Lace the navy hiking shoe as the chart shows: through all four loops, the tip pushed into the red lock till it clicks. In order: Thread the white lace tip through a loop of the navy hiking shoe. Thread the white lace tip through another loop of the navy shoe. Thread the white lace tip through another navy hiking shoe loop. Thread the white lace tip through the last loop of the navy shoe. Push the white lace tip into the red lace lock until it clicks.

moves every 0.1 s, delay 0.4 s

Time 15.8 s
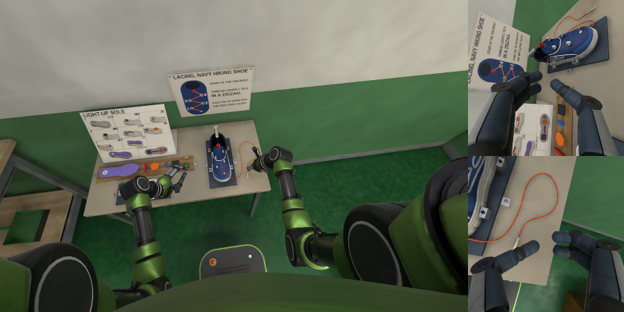C560 R530726370501587550589477539018t500482629i512517631m488517631e551657264 L442699344547542578507586449012t500515645i512486647m488486647e446657229 E492560

R492511492488520506500
R491510491488520506500
R490510491488520506500
R490510490488520506500
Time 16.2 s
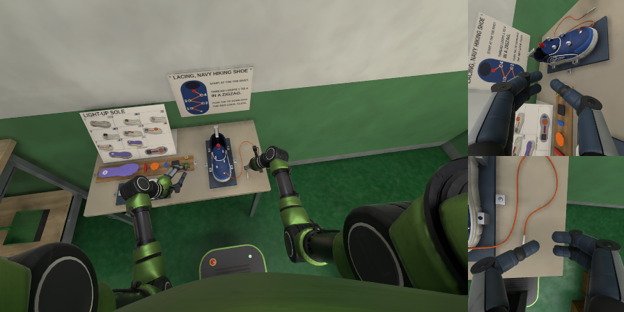C560 R528730368506593537597485521018t500482629i512517631m488517631e551656267 L442699344547542578507586449012t500515645i512486647m488486647e446657229 E492560

R489509490488519506500
R487508490488519506500
R486507490488519506500
R486509490489518505500
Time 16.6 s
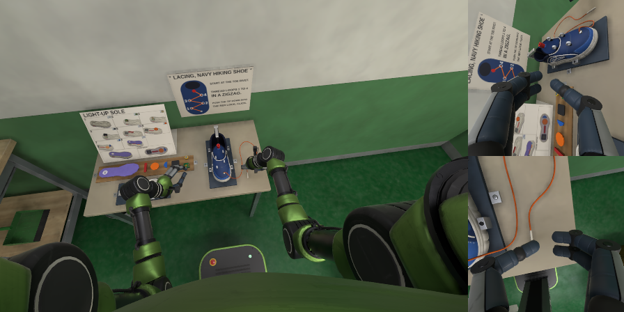C560 R525734365506597522600494499018t500482629i512517631m488517631e550656269 L442699344547542578507586449012t500515645i512486647m488486647e446657229 E492560

R488512491490515505500
R492518493493511503500
R495522496496506502500
R498522498
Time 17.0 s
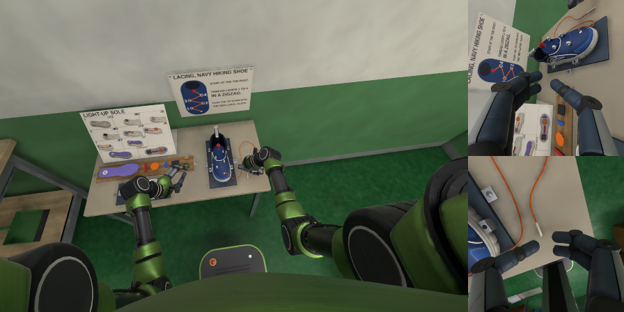C560 R520737361503600507597499478018t500482629i512517631m488517631e549655272 L442699344547542578507586449012t500515645i512486647m488486647e446657229 E492560

R499517499500501501500
R500510499
hold
hold
